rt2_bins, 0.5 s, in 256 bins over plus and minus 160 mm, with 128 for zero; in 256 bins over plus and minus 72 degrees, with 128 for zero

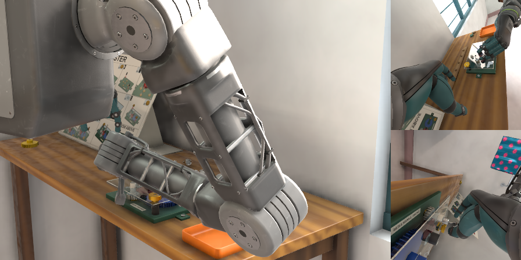R 412 115 878, 92 3 -38, -4 100 0, 16, tips 15 25 125, 15 69 126, 6 44 73, -10 40 66. L 488 280 933, -4 -2 -100, -38 93 -1, 48, tips 15 -5 125, 15 -92 125, 6 -44 75, -10 -41 66. Base. Camera -546 -700 1278, 80 54 -24, 56 -83 -1

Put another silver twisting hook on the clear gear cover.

0 106 76 159 132 160 119 213 128 128 128 128 128 128 128 128 128 128 128 128 157 94 111 123 136 138 207 128 114 128 128 144 128 128 128 128 128 128 128 128 128 128
